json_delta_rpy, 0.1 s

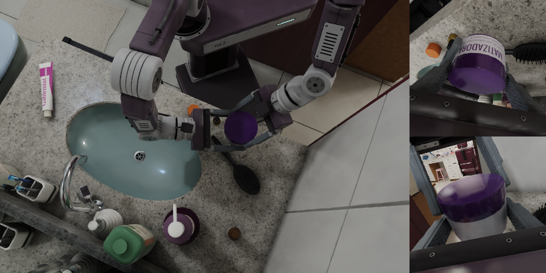R 401 -144 82, 33 92 -21, 94 -34 0, 89. L 400 -144 119, 0 -62 -79, 100 0 0, 93. Camera 594 -332 1005, -23 9 -97, 35 94 0

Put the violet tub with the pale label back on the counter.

{"right": {"position": {"x": -0.5, "y": -0.2, "z": 0.3}, "grip": 1.00}, "left": {"grip": 0.74}}
